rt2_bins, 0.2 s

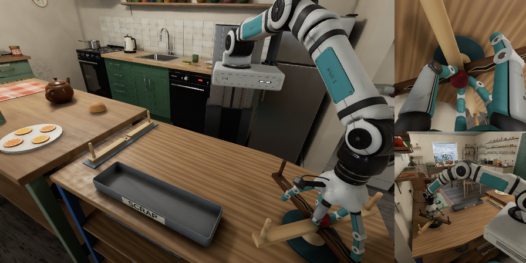R 702 235 84, 0 -1 -100, -66 75 0, 27, tips 0 -22 145, 89 -29 145, 12 16 145, -11 20 145, -89 -29 145. Camera 1040 -63 510, -85 -10 -52, -15 99 4

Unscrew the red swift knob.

0 128 128 128 128 128 209 236 128 126 130 128 128 128 128 130 129 128 130 130 128 128 128
